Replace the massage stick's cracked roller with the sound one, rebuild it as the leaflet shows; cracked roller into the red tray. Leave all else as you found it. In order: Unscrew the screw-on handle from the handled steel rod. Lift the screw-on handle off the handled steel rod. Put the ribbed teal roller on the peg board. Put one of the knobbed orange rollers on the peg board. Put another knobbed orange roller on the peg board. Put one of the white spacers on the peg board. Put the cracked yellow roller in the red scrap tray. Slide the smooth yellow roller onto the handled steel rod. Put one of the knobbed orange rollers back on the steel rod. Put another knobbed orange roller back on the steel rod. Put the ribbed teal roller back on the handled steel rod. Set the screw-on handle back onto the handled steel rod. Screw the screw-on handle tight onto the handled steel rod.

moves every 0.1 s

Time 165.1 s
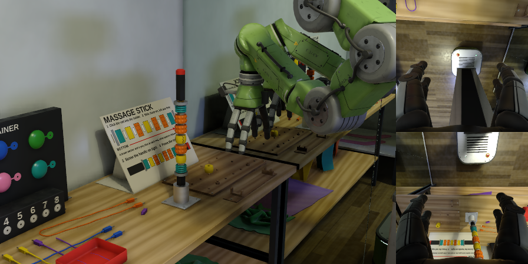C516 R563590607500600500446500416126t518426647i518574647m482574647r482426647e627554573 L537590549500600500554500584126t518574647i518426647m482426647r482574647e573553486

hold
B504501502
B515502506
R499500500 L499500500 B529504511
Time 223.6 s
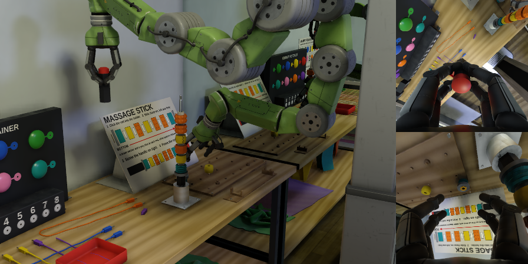C516 R503632654465584542422500437065t518460647i518541647m482540647r482460646e591585589 L438557590500600500600500508000t518507646i518493646m482491646r482506645e494520543

R527464472496498496500 Li502515492m502513494r502486493
R527464471496499496500 Li502515493m502513494r502486493
R525464471496499496500 Li502515493m502513494r502486493
R519462470496497496500 Li502515493m502513494r502486493
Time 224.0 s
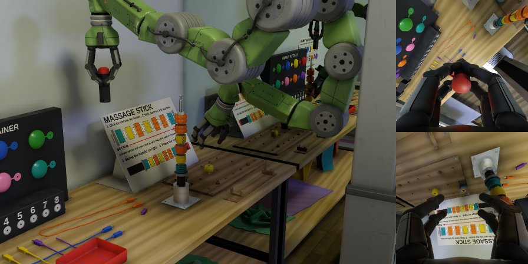C516 R513618643468587538424500435065t518460647i518541647m482540647r482460646e599584584 L438557590500600500600500508000t518507646i518493646m482491646r482506645e494520543

R511461469497496497500 Li502515492m502513494r502486493
R500461468499494499500 Li502515492m502513494r502486493
R490463468500492501500 Li502515492m502513494r502486493
R482466472501492501500 Li502515492m502513493r502486493
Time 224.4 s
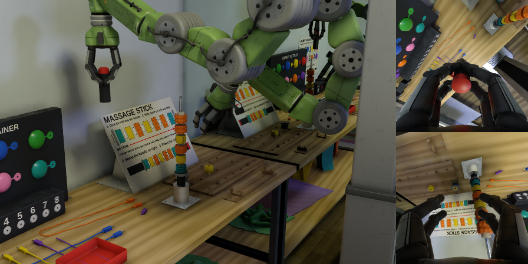C516 R513600628465588533431500428065t518460647i518541647m482540647r482460646e600581585 L438557590500600500600500508000t518507646i518493646m482491646r482506645e494520543

R478470477502492501500 Li502515492m502513493r502486493
R480478485502494502500 Li502515493m502513494r502486493
R484485494502496503500 Li502515492m502513494r502486493
R482489503504498505500 Li502515492m502513494r502486493
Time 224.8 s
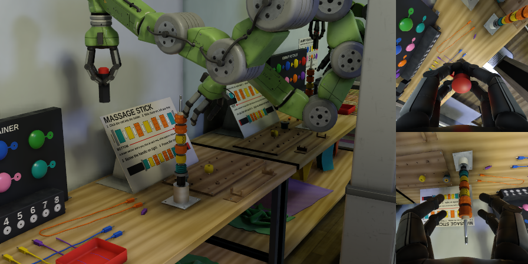C516 R504591624460585533437500423065t518460647i518541647m482540647r482460646e593580587 L437557590500600500600500508000t518507646i518493646m482491645r482506645e494521543

R479490508505499507500 Li502515492m502513494r502486493
R481493509505499507500 Li502515492m502513494r502486493
R487496509504500506500 Li502515492m502513494r502486493
R493498506 Li502515492m502513494r502486493
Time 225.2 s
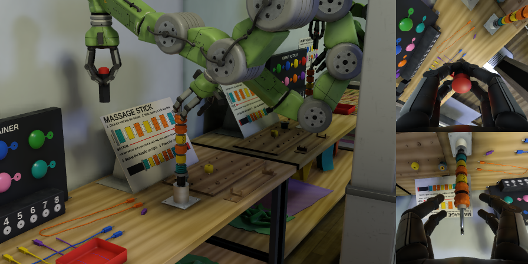C516 R496589628453579539437500422065t518460647i518541647m482540647r482460646e589581588 L437557590500600500600500508000t518507646i518493646m482491645r482506645e494521543

Li502515492m502513494r502486493
Li502515492m502513494r502486493
R501499499 Li502515492m502513494r502486493
Li502515492m502513494r502486493
Li502515492m502513494r502486493
Li502515492m502513494r502486493
Li502515492m502513494r502486493
Li502515492m502513494r502486493
Li502515492m502513494r502486493
Li502515493m502513495r502486493
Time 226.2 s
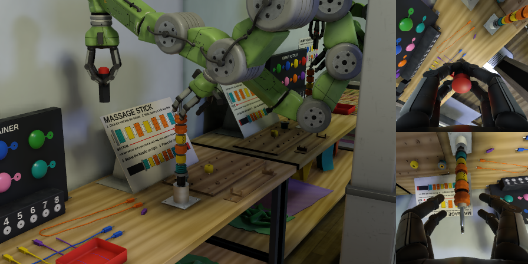C516 R496589628452579539437500422065t518460647i518541647m482540647r482460646e589581588 L437557590500600500600500508000t518507646i518493646m482491645r482506645e494521543

R502499499 Li502515493m502513495r502486493
Li502515492m502513494r502486493
Li502515492m502513494r502486493
Li502515492m502513494r502486493
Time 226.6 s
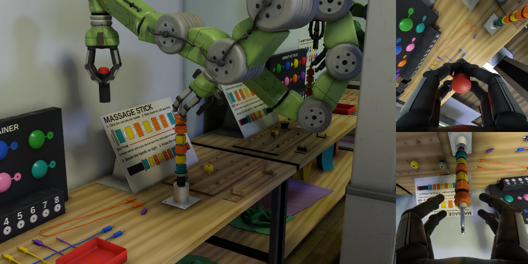C516 R496589628452579539437500422065t518460647i518541647m482540647r482460646e589581588 L438557590500600500600500508000t518507646i518493646m482491645r482506645e494521543

Li502515493m502513494r502486493
R498501502t500505500i500495500m500495500r500505500 Li502515493m502513494r502486493
R493503506 Li502515492m502513494r502486493
R488506510t500505500i500495500m500495500r500505500 Li502515492m502513494r502486493
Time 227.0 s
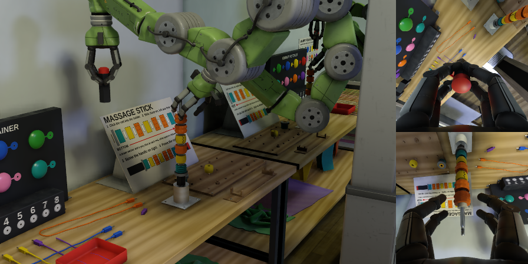C516 R494590630452579539437500422057t518464647i518537647m482537647r482463646e588581588 L438557590500600500600500508000t518507646i518493646m482491645r482506645e494521543

R485508512t500505500i500495500m500495500r500505500 Li502515492m502513494r502486493
R486506511t500505500i500495500m500495500r500505500 Li502515492m502513494r502486493
R491504507t500505500i500495500m500495500r500505500 Li502515493m502513494r502486493
R496502503t500505500i500495500m500495500r500505500 Li502515493m502513494r502486493
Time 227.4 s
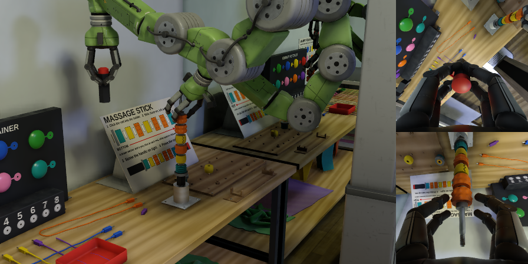C516 R489592634452579538437500422047t518469647i518532647m482532647r482468646e583581590 L437557590500600500600500508000t518507646i518493646m482491645r482506645e494521543

Rt500505500i500495500m500495500r500505500 Li502515493m503513494r502486493
Rt500505500i500495500m500495500r500505500 Li502515492m503513494r502486493
Rt500505500i500495500m500495500r500505500 Li502516492m503513494r502486493
Rt500501500i500499500m500495500r500505500 Li503516492m503513494r502486493
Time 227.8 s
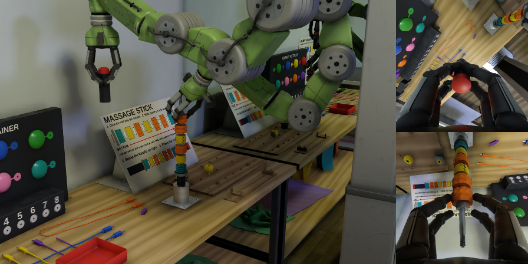C516 R488593634452579539437500422038t518474647i518528647m482525647r482475646e583581590 L438557590500600500600500508000t518507646i518493646m482491645r482506645e494521543

Rm500495500r500505500 Li503515492m503513494r503486493
Rt500499500m500495500r500505500 Li503515492m503513494r503486493
Rm500495500r500505500 Li503515492m503513494r503486493
Rm500495500r500505500 Li503515493m503513494r503486493
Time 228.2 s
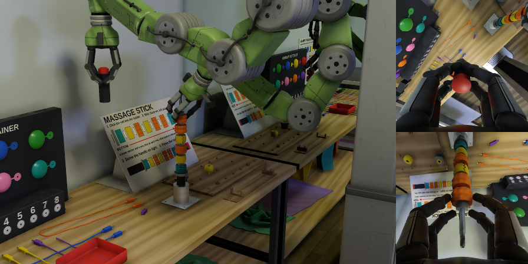C516 R488593634452579539437500422039t518473647i518528647m482519647r482481646e583581590 L437557590500600500600500508000t518507646i518493646m482491645r482506645e494521543

Rm500495500r500505500 Li503515493m503513494r503486493
Rm500495500r500505500 Li503515492m503513494r503486493
Rm500495500r500505500 Li503515492m503513494r503486493
Rm500495500r500505500 Li503515492m503513494r503486493
